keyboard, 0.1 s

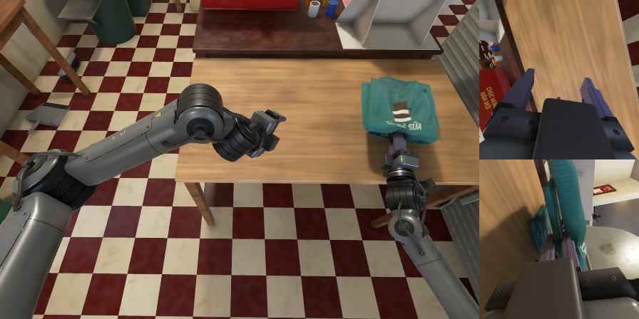R 488 597 394, 23 2 97, 1 -100 2, 13. L 83 494 344, 44 71 55, -44 70 -56, 79. Base. Head 5 62. Camera 1471, 0 88 47, 100 0 0

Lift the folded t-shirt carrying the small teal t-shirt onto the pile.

R> d8 f1 w5 x6
